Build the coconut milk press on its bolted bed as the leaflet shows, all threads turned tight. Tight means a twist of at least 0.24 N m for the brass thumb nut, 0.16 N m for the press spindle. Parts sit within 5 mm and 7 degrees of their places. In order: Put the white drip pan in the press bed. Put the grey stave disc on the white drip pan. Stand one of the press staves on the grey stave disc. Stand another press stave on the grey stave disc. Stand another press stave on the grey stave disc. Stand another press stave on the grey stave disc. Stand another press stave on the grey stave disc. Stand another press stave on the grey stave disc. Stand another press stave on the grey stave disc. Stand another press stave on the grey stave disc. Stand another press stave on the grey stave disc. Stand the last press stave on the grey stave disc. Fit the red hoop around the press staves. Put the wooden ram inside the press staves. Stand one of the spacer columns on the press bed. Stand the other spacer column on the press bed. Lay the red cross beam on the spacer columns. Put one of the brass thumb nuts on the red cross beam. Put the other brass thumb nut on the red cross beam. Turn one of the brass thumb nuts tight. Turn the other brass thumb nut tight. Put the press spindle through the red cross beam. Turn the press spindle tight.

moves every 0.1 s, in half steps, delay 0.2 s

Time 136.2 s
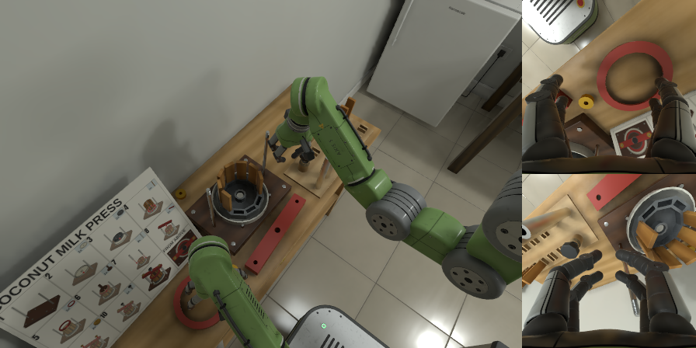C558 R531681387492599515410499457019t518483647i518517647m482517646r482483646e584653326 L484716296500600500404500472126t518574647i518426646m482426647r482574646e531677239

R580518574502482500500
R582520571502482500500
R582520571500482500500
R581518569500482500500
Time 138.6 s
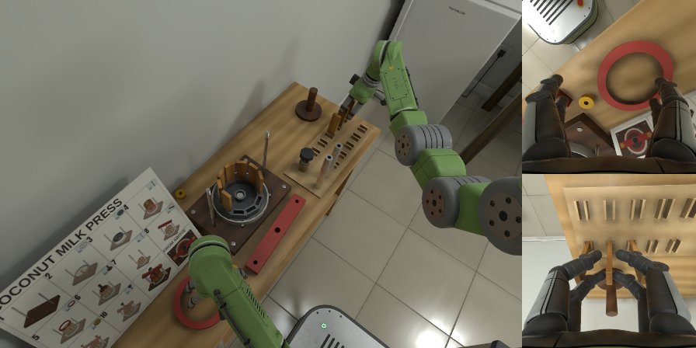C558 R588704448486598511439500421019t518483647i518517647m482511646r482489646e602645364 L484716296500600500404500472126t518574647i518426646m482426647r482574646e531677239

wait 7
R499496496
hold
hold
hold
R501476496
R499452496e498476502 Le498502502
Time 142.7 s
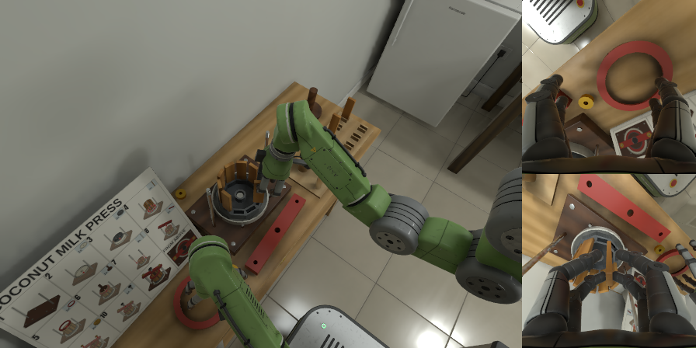C558 R511683356484599501497500400018t518483646i518517647m482510645r482490645e581653317 L484716296500600500404500472126t518574647i518426646m482426647r482574646e531677240

R465516489
R485520495
R498514498
hold
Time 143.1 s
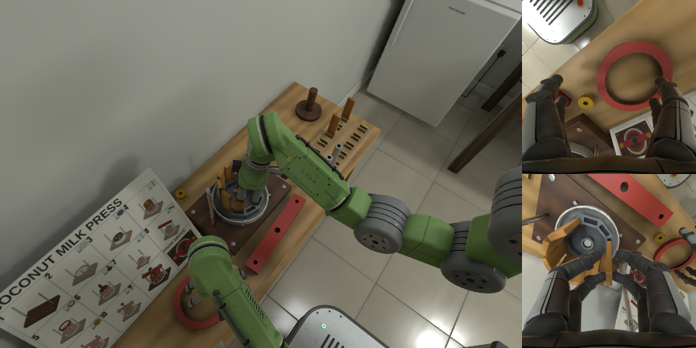C558 R500687352484599501497500400018t518483646i518517647m482510645r482490645e573653317 L484716296500600500404500472126t518574647i518426646m482426647r482574646e531677239

hold
hold
hold
hold
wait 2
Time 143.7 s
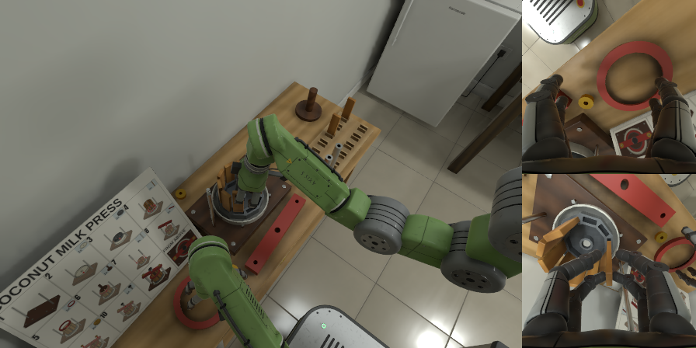C558 R499688352483599501497500400018t518483646i518517647m482510645r482490645e573655317 L484716296500600500404500472126t518574647i518426646m482426647r482574646e531677239

hold
R504500499
hold
hold
R502498500
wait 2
R502500498
R502502498
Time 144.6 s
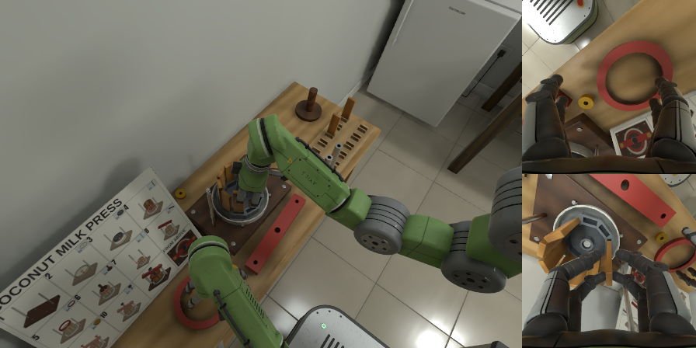C558 R500688352483599501497500400018t518483646i518517647m482510645r482490645e573655317 L484716296500600500404500472126t518574647i518426646m482426647r482574646e531677239

R502506498
R502508500
R502510500
R502512500
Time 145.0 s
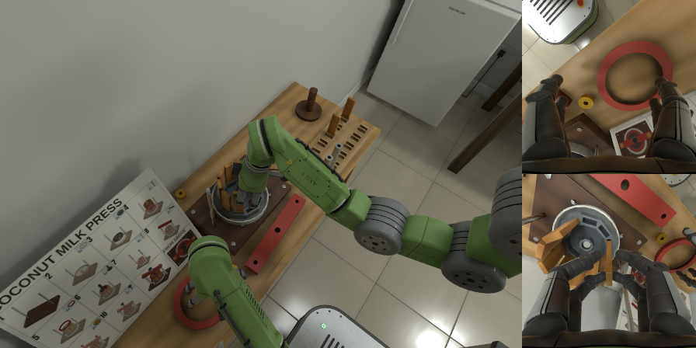C558 R500690352483599501497500400018t518483646i518517647m482510645r482490645e573656317 L484716296500600500404500472126t518574647i518426646m482426647r482574646e531677239

R502512498
R502510498
R502510498
R502510500
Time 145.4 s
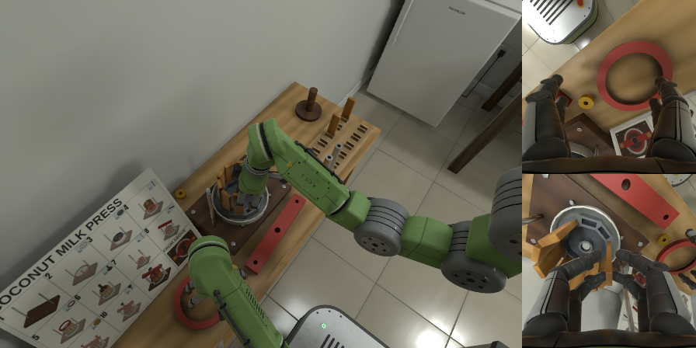C558 R500692352483599501497500400018t518483646i518517647m482510645r482490645e574657317 L484716296500600500404500472126t518574647i518426646m482426647r482574646e531677239

R502510500
R502510500
R502512500
R502510498
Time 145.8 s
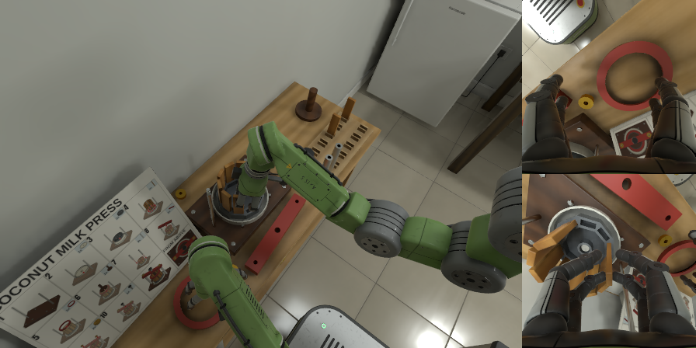C558 R500694352483599501497500400018t518483646i518517647m482510645r482490645e574658317 L484716296500600500404500472126t518574647i518426646m482426647r482574646e531677239

R502506498
hold
hold
R502498500m500501499r500499499
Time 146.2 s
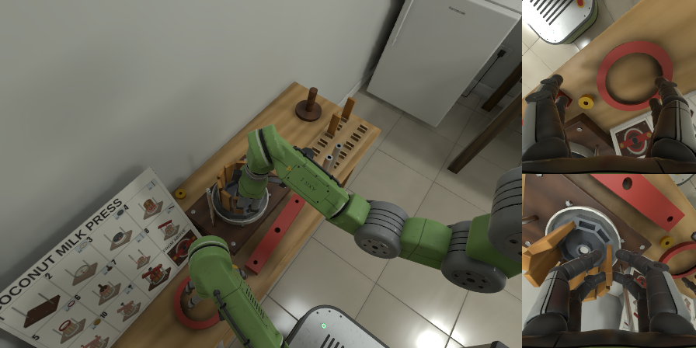C558 R500696352483599501497500400018t518483646i518517647m482510645r482490645e574659316 L484716296500600500404500472126t518574647i518426646m482426647r482574646e531677239

Rm500508498r500492498
hold
Rm500508498r500492498
Rm500506502r500494502
Rm500503503r500497503
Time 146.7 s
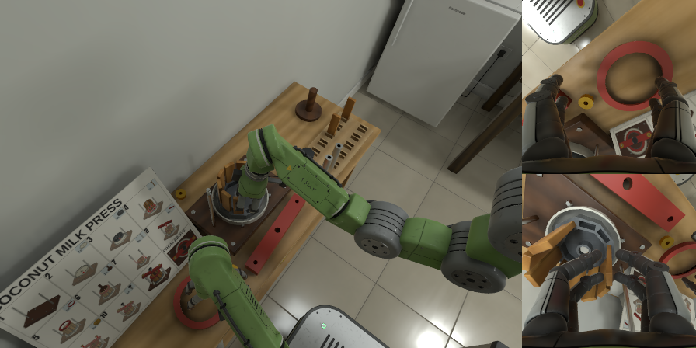C558 R500696352483599501497500400018t518483646i518517647m482516643r482483643e575659316 L484716296500600500404500472126t518574647i518426646m482426647r482574646e531677239

Rm500500503r500501503
Rm500499502r500502502
Rm500499501
hold
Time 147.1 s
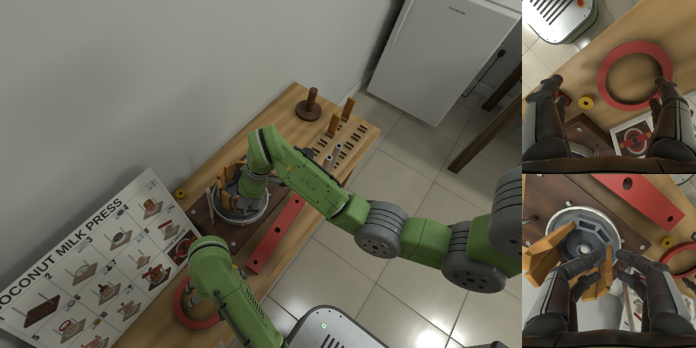C558 R500696352483599501497500400019t518483647i518517647m482520646r482480646e575659316 L484716296500600500404500472126t518574647i518426646m482426647r482574646e531677239

hold
R502478500i500499500
R509458506500504500500t500504499i500494498m500494499r500505499
R530452527500508498500t500500501i500499500m500499500r500501500
R552460547499512496500t500502499i500498499m500498499r500502499
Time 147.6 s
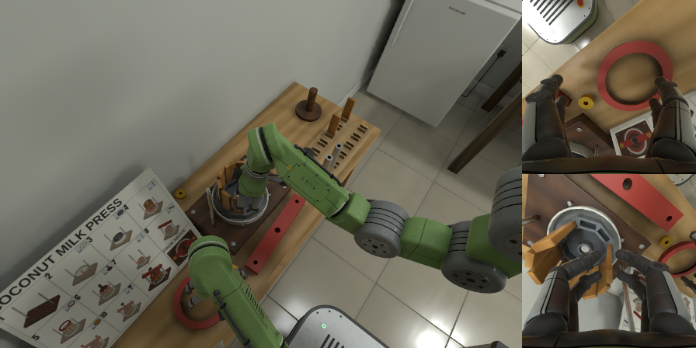C558 R500694353483599501496500400018t518483646i518517647m482520646r482481646e574658317 L484716296500600500404500472126t518574647i518426646m482426647r482574646e531677239

R568474566499518496500t500498500i500503501m500500501r500500501
R576488574499520494500
R583498577499522494500
R582502575499522494500
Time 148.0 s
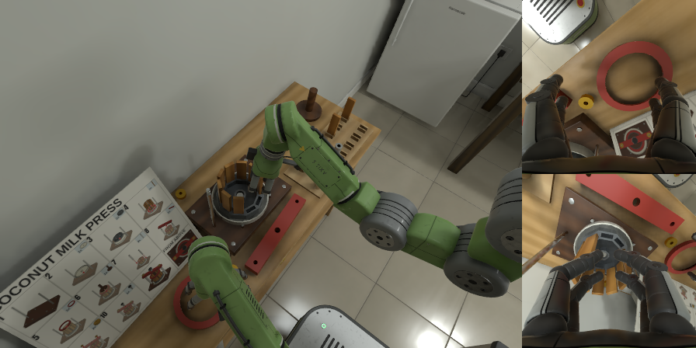C558 R511687363485599502486500401015t518484646i518515646m482517646r482483646e577654319 L484716296500600500404500472126t518574647i518426646m482426647r482574646e531677239

R582504575499524494500
R582502573499524494500
R582502573501524494500
R584500573501524494500
